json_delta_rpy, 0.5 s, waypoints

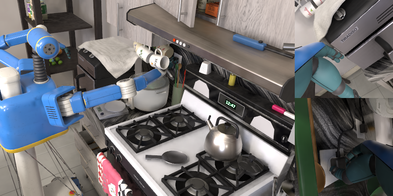R 907 -155 246, 91 1 42, 24 81 -54, 22, tips 34 40 121, 18 82 125, 2 72 127. L 305 322 217, 0 0 -100, -100 0 0, 96, tips 15 12 123, 21 -106 124, 4 -106 125. Base. Camera -397 -1432 1000, 56 66 -51, 78 -62 4

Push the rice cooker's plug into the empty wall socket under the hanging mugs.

{"right": {"position": {"x": 2.8, "y": -0.4, "z": -0.8}, "rotation": {"roll": -0.3, "pitch": -0.3, "yaw": -0.2}, "grip": 0.60, "thumb": {"thumb_x": -6.0, "thumb_y": -19.0, "thumb_z": 2.9}, "index": {"index_x": 1.0, "index_y": 12.6, "index_z": -0.1}, "middle": {"middle_x": 1.3, "middle_y": 14.6, "middle_z": -1.0}}, "left": {"position": {"x": 1.4, "y": 0.0, "z": -0.4}, "rotation": {"roll": 0.1, "pitch": 0.0, "yaw": 0.0}}, "base": {"forward": -0.1, "left": -0.3, "turn_left": 0.0}}
